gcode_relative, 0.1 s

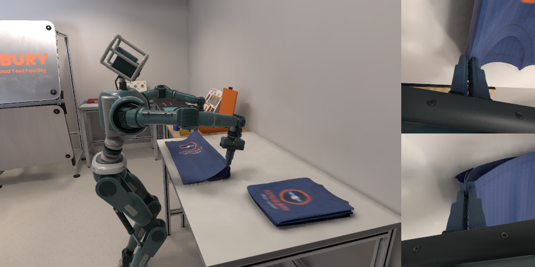R 498 -324 88, -20 0 -98, -98 0 20, 4. L 501 304 87, -19 0 -98, -98 1 19, 4. Base. Camera 42 -1416 581, 27 92 -28, 96 -28 -1

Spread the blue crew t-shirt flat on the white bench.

T1 G91 G1 X6.0 Y0.1 Z-5.7 A-0.4 B0.7 C0.0 S0.0
T2 G91 G1 X5.5 Y-0.4 Z-6.1 A-0.2 B0.3 C-0.1 S0.0
